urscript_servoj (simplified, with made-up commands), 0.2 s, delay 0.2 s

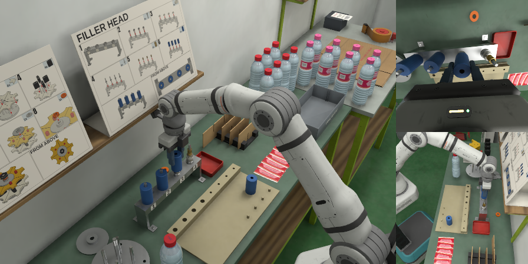R joints 57 39 78 0 63 -4, 401 -528 171, 0 0 -100, -80 -60 0, 37. Torso joints 523. Base. Camera 589 449 1084, -21 -75 -63, -96 27 -1
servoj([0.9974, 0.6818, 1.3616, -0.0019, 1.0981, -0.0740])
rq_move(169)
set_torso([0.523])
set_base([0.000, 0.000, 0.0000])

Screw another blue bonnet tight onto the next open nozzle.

servoj([0.9972, 0.6994, 1.3806, -0.0019, 1.0613, -0.0737])
rq_move(252)
